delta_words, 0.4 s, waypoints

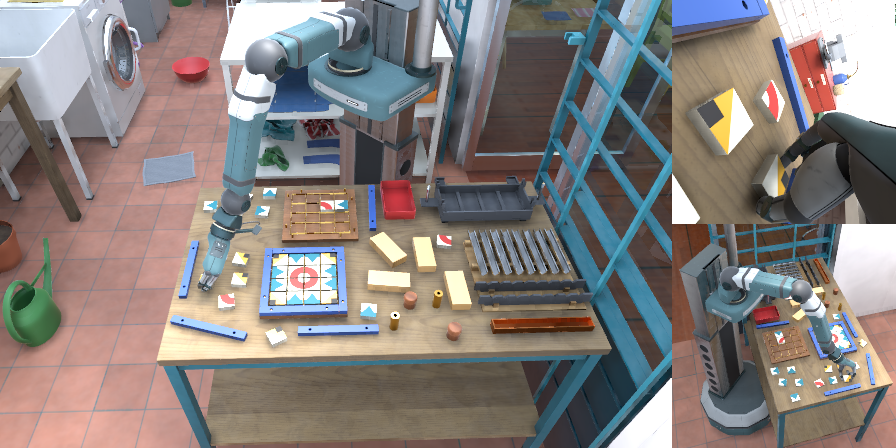R -349 1050 865, -46 89 4, -8 0 -100, 24, tips 15 19 125, 15 72 126, 6 43 74. Base. Camera 1067, 0 70 72, 100 0 0

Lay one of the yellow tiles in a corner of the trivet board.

R near 1 tipnear 2 cw 9 tipright 9 close 16t501507499i501492498m500500497 B500500500
